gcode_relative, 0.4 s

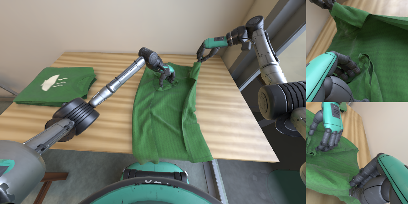R 676 -230 914, 12 21 -97, 26 94 24, 0, tips 15 38 125, 22 51 126, 4 49 126, -12 47 122, -28 49 110. L 582 -49 823, -3 -2 -100, -63 78 0, 54, tips 15 -12 124, 21 -81 126, 4 -82 125, -13 -82 122, -28 -84 109. Base. Head 3 46. Camera 150 4 1248, 57 4 -82, 5 -100 -1

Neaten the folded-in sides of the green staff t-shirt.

T2 G91 G1 X-8.8 Y-6.9 Z0.0 A0.0 B0.0 C0.0 S54.4
